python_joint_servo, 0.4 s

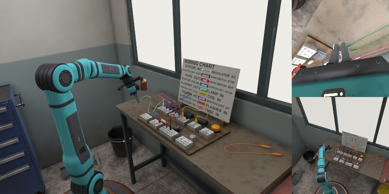R joints 1 -6 116 -19 63 70, 606 -71 83, 15 -29 -95, 90 45 0, 9. Base. Camera -547 -692 658, 83 40 -39, 40 -91 -10
arm.servo_j([0.014, -0.113, 2.023, -0.326, 1.094, 1.227])
arm.gripper.move(0.009)
base.move(0.000, 0.000, 0.000)

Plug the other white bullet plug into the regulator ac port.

arm.servo_j([0.030, -0.281, 2.207, -0.641, 0.871, 1.211])
arm.gripper.move(0.000)
